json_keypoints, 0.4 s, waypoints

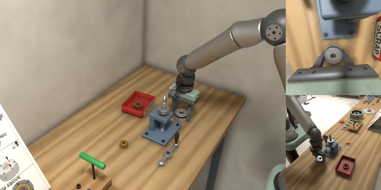R 518 -95 20, 0 0 -100, 100 1 0, 54. Camera 146 790 747, 44 -70 -56, -84 -55 2
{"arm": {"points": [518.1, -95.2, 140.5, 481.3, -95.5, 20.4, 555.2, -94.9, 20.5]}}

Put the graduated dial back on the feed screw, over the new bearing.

{"arm": {"points": [518.1, -95.3, 190.5, 486.3, -95.5, 70.4, 550.2, -94.9, 70.5]}}
